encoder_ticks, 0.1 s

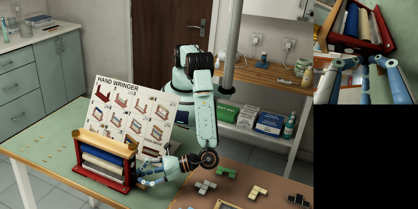R joints -32 64 73 -80 79 -29, 614 119 65, 48 -82 -30, -2 33 -94, 15, tips 0 -15 145, 13 8 145, -14 8 146. Torso joints 301. Base. Camera 1288 548 816, -76 -42 -50, -49 87 1
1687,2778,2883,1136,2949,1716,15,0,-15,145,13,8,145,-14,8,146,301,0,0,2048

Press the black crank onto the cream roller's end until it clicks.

1702,2772,2900,1128,2941,1726,1,1,7,131,-15,-9,123,15,-9,123,301,0,0,2048
